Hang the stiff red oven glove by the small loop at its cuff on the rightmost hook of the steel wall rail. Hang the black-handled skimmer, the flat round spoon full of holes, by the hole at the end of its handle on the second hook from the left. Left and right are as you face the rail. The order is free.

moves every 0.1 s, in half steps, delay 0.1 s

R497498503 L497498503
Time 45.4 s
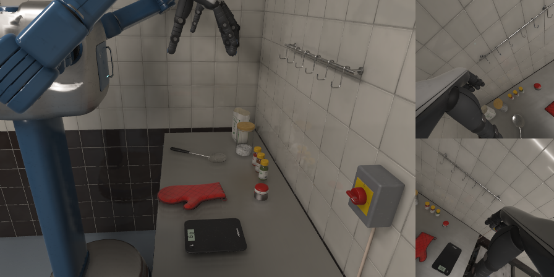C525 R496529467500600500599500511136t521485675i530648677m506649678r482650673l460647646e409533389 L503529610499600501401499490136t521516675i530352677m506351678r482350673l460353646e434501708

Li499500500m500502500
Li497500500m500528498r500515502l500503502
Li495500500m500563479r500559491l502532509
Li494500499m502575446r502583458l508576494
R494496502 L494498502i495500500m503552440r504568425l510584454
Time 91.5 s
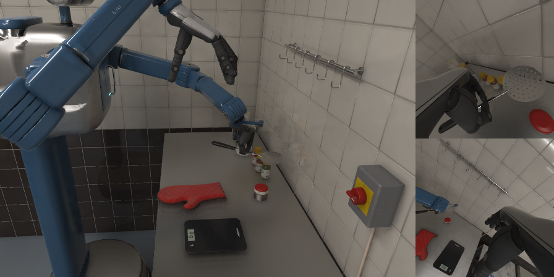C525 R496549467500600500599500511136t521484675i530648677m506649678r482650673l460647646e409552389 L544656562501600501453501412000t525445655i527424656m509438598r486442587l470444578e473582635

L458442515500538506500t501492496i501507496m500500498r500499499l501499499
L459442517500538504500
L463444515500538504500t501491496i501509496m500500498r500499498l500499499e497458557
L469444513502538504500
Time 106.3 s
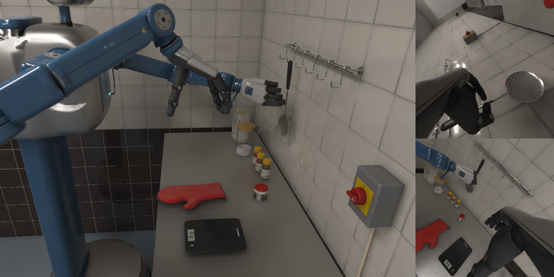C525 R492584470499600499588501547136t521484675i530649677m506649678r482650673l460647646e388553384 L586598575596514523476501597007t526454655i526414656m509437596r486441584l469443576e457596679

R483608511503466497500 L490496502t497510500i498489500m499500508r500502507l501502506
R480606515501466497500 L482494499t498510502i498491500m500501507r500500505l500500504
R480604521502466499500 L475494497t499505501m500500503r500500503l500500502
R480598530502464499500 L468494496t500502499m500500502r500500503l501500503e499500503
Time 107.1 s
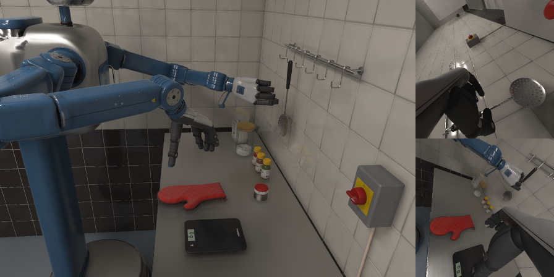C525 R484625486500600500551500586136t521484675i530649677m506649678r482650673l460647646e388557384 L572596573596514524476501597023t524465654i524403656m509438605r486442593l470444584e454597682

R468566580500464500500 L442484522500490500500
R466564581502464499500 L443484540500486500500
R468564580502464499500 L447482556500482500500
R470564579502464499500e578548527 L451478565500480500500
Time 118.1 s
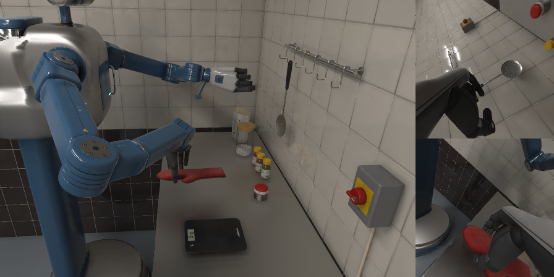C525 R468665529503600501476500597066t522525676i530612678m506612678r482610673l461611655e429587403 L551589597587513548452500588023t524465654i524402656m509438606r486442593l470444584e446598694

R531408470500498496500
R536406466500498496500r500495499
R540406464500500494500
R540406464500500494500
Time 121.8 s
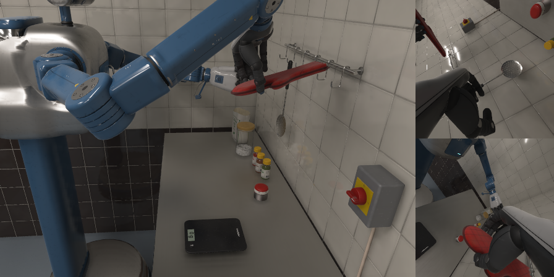C525 R536555471531595509472500596064t522526676i530611678m505611678r482609672l461611655e441553406 L551589597587513548452500587023t524465654i524402656m509438606r486442593l470444584e445598694

R506508504
R510510504499498498500
R512514504
R512516504
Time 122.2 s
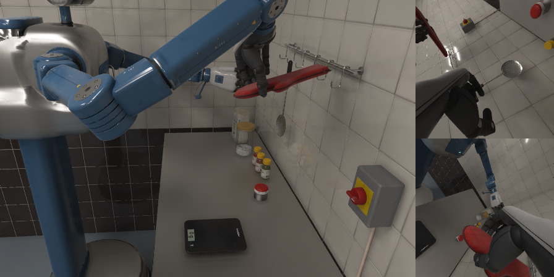C525 R538558471531595509471500596064t522526676i530611678m505611678r482609672l461611655e442554407 L551589597587513548452500588023t524465654i524402656m509438606r486442593l470444584e445598694

R510514504501500497500
R510512503500500496500
R506510500
R502508499
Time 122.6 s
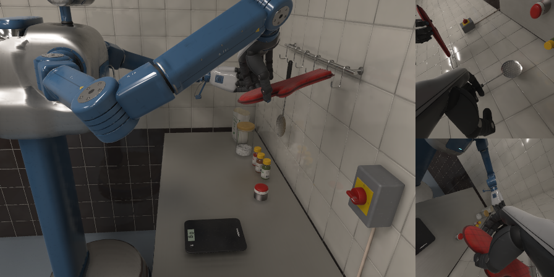C525 R541562471532594509471501596064t522526676i530611678m505611678r482609672l461611655e443555408 L551589597587513548452500588023t524465654i524402656m509438606r486442593l470444584e445598694

R500504500
R497502499
R497500499
hold
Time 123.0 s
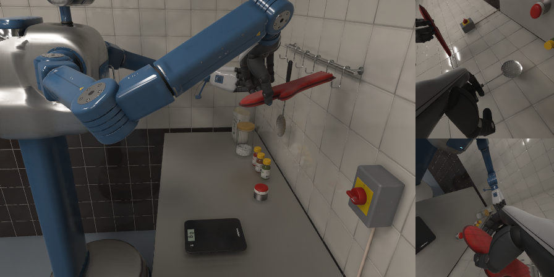C525 R542563471533594509471501596064t522526676i530611678m505611678r482609672l461611655e443556407 L551589597587513548452500587023t524465654i524402656m509438606r486442593l470444584e445598694

R496498502
hold
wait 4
R495494504
hold
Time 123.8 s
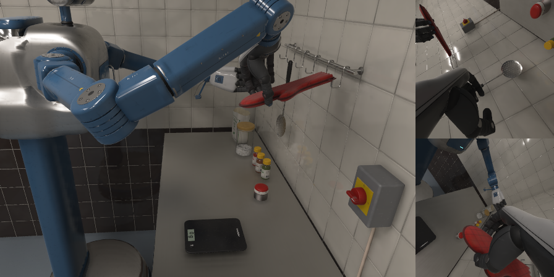C525 R542564470533594509471501596064t522526676i530611678m505611678r482609672l461611655e443556407 L551589597587513548452500587023t524465654i524402656m509438606r486442593l470444584e445598694

hold
R494496502
R494496502500500500500
R496498502
R496500502
R496502502500500500500
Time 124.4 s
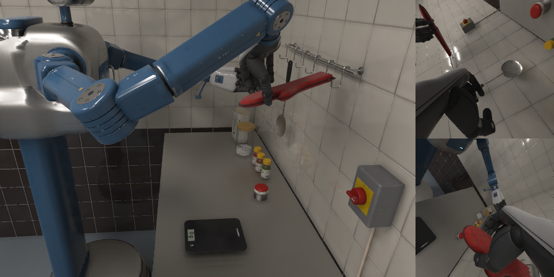C525 R542564470532594509471500596064t522526676i530611678m505611678r482609672l461611655e442556407 L551589597587513548452500588023t524465654i524402656m509438606r486442593l470444584e445598694

R494504502
R495506504
R497508503
R496508502
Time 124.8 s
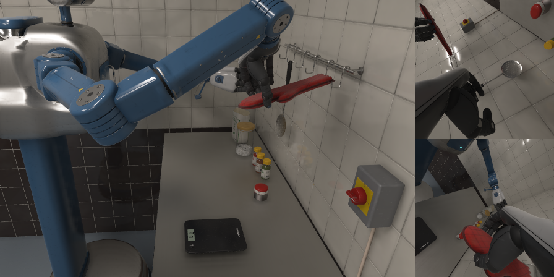C525 R542565470532594509471500596064t522526676i530611678m505611678r482609672l461611655e442557407 L551589597587513548452500588023t524465654i524402656m509438606r486442593l470444584e445598694

R496504502
R497500503
hold
hold
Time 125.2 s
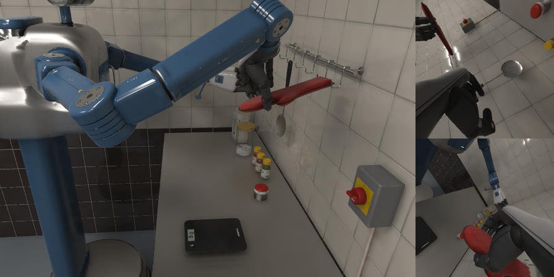C525 R542567470532594509471500596064t522526676i530611678m505611678r482609672l461611655e442558407 L551589597587513548452500588023t524465654i524402656m509438606r486442593l470444584e445598694

hold
R496504502500500496500
R498512501499500492500
R501526497498498484500
R506540498497496477500e473514481
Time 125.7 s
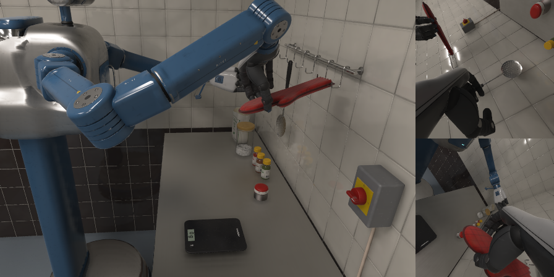C525 R542569470536593509471502596064t522526676i530611678m505611678r482609672l461611655e439559405 L551589597587513548452500588023t524465654i524402656m509438606r486442593l470444584e445598694

R510550494498498473500
R515554494498496468500
R519554494499496466500
R523554493499496466500
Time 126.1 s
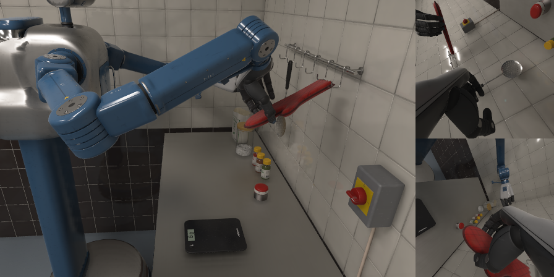C525 R547581469554584508470510595064t522526676i530611678m505611678r482609672l461611655e429564399 L551589597587513548452500588023t524465654i524402656m509438606r486442593l470444584e446598694

R527552493499494466500
R532550493497494467500
R534548493497494467500
R536544494497494467500
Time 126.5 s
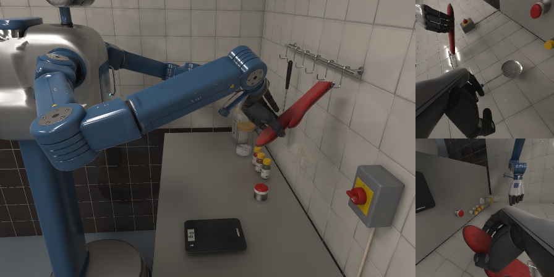C525 R555592467572569509471518594064t522526676i530611678m505611678r482609672l461611655e423568395 L551589597587513548452500588023t524465654i524402656m509438606r486442593l470444584e446598694

R540542492497494467500
R544540491497496467500
R546538492499496466500
R547536494496496465500e507526508
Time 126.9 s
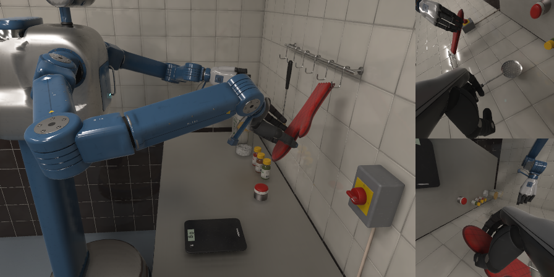C525 R566601465586550511473526593064t522526676i530611678m505611678r482609672l461611655e420573395 L551589597587514548452500588023t524465654i524402656m509438606r486442593l470444584e446598694

R550532495496496465500
R553528498496496465500
R556526499497498467500
R558522498497498467500
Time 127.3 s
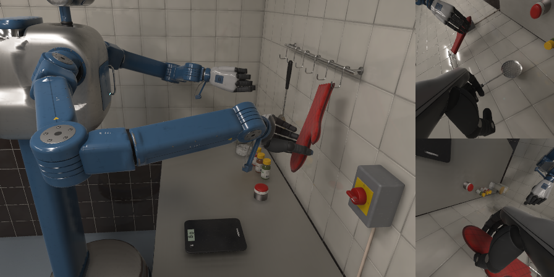C525 R580607464596525513479534591064t522526676i530611678m505611678r482609672l461611655e423581398 L551589597587514548452500588023t524465654i524402656m509438606r486442593l470444584e445598694

R553516498498498468500
R547512498498500473500
R532506500498500479500
R518502501498500486500
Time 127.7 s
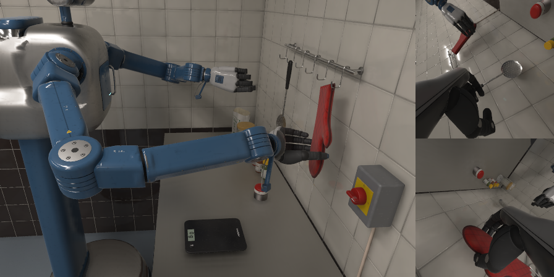C525 R590610463599508514484538591063t522526676i530611678m505611678r482609672l461611655e427592403 L551589597587514548452500588023t524465654i524402656m509438606r486442593l470444584e445598694

R507498501
hold
hold
hold
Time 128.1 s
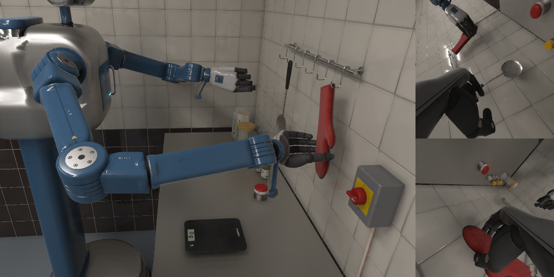C525 R592610463599504514486539591063t522526676i530611678m505611678r482609672l461611655e428593404 L551589597587513548452500588023t524465654i524402656m509438606r486442593l470444584e445598694

R496498506t499518497i499489499m500494499r501497500
R495500509t500506500i500496500m500498500r500499500
R496500510t500499500i501500500m500501500r500501500
R496500510i501501500l500501500e511498506
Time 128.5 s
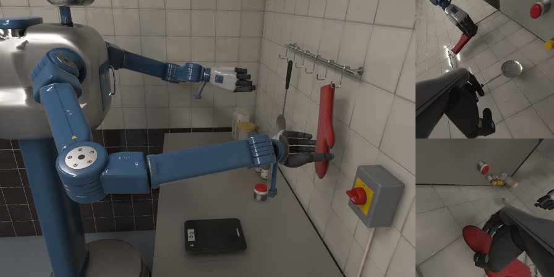C525 R592610464599504514486539591067t522524676i530612678m505612678r482609672l461611655e428594404 L551589597587513548452500587023t524465654i524402656m509438606r486442593l470444584e445598694

R496498510i500501500m500501500r500501500l500502500e511498506
R496498510t499501500m500501500r500502500
R496500510t499499500i500502500m500503500r500504500l500504500
R495500509t498493500i500506500m500507500r500508500l500508500
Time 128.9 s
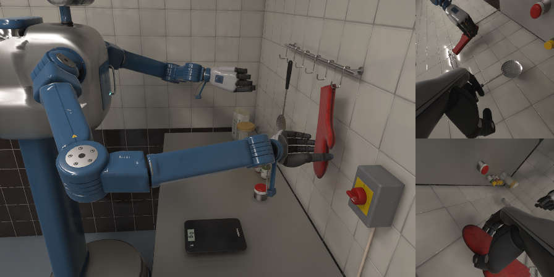C525 R592611466599504514486539591071t523522676i530615678m505614678r482611672l461613655e428593404 L551589597587513548452500587023t524465654i524402656m509438606r486442593l470444584e445598694

R495500509t498488500i500510500m500510500r500510500l500511500
R496500510t499485500i500512500m500510500r500511500l500511499
R496500510t500488500i500510500m500509500r500510500l500508499
R497498510t500491500i500508500m500509500r500510500l500507498
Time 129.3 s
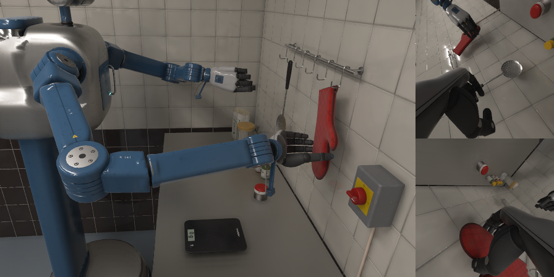C525 R591612467599504514486539591097t521508676i530627678m505625678r482624672l461627655e428593404 L551589597587513548452500587023t524465654i524402656m509438606r486442593l470444584e445598694

R497498510t500491500i500508500m500510500r500510500l500508497
R496500510t500490500i500509500m500511500r500511500l499509496
R495500509t500490500i500510500m500511500r500511500l499509496
R495500509t500490500i500505501m500511500r500510500l499509496
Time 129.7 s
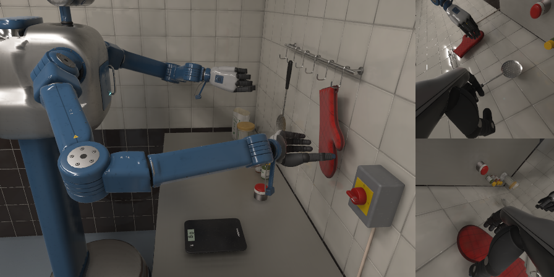C525 R591612469599504514486539591122t521496676i530639678m505639678r482638672l460638651e428593404 L551589597587513548452500587023t524465654i524402656m509438606r486442593l470444584e445598694

R496498510t500491499i500506499m500508500r500508500l500508496
R496500510t501494499i500505499r500507500
R496500510
R496500510t500499500
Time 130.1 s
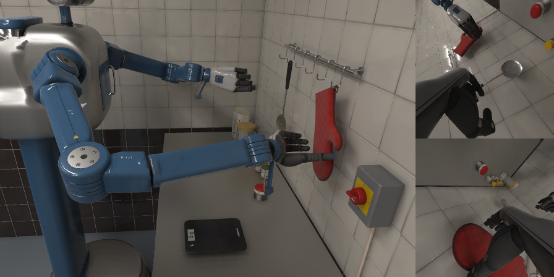C525 R591613470599504514486539591136t521485675i530647677m505648678r482649673l460647646e428594404 L551589597587513548452500587023t524465654i524402656m509438606r486442593l470444584e445598694

R495500509
R495500509
hold
R495496504
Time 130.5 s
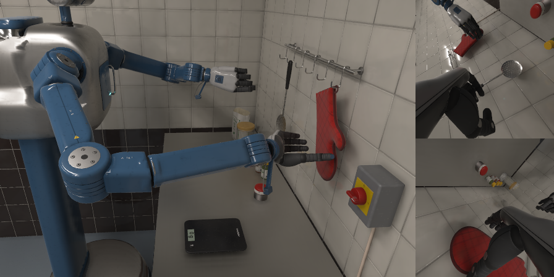C525 R591614472599504514486539591136t521484675i530649677m505649678r482650673l460647646e428594405 L551589597587513548452500587023t524465654i524402656m509438606r486442593l470444584e445598694

R492496501
R487496501
R481496501
R475494502
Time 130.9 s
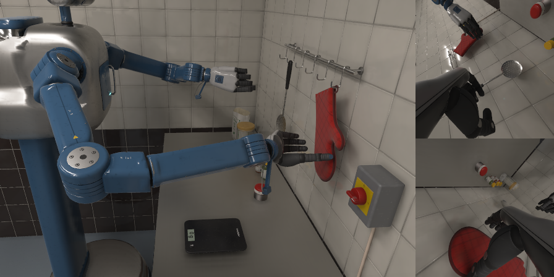C525 R589614472599504514486539591136t521484675i530649677m505649678r482650673l460647646e427593403 L551589597587513548452500588023t524465654i524402656m509438606r486442593l470444584e445598694

R465494499
R455494497e475486482
R442494496
R431492494
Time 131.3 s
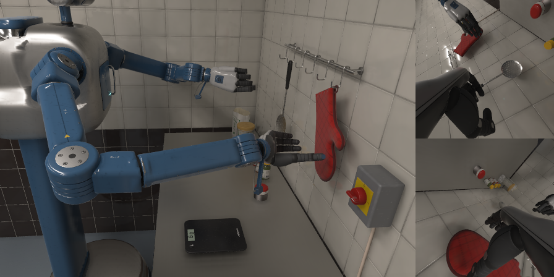C525 R581613471599504513486539591136t521484675i530649677m505649678r482650673l460647646e419589398 L551589597587513548452500588023t524465654i524402656m509438606r486442593l470444584e445598694

R420494494
R417492493
R424494494
R436494496
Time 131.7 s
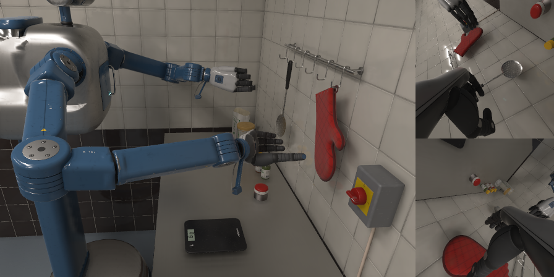C525 R564613468599504513486539591136t521484675i530649677m505649678r482650672l460647646e405582391 L551589597587513548452500588023t524465654i524402656m509438606r486442593l470444584e445598694

R454496499e470492491
R470496499e483502496
R485498500e494510500
hold
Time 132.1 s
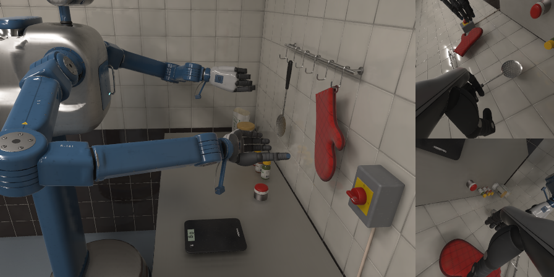C525 R556612468599504514486539591136t521484675i530649677m505649678r482650672l460647646e399579388 L551589597587514548452500588023t524465654i524402656m509438606r486442593l470444584e445598694

hold
hold
hold
hold
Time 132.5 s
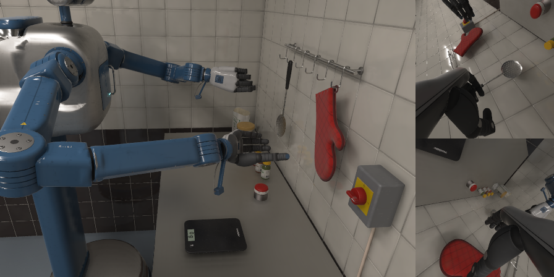C525 R556612467599504514486539591136t521484675i530649677m505649678r482650672l460647646e399579388 L551589597587513548452500588023t524465654i524402656m509438606r486442593l470444584e445598694

hold
hold
hold
hold
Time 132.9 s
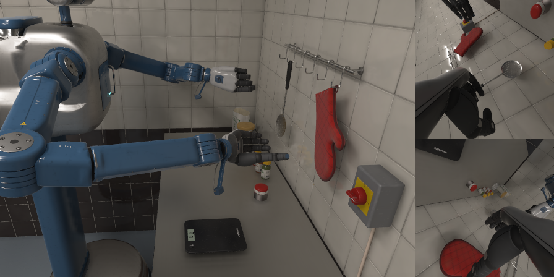C525 R556612467599504514486539591136t521484675i530649677m505649678r482650672l460647646e399579388 L551589597587513548452500588023t524465654i524402656m509438606r486442593l470444584e445598694

hold
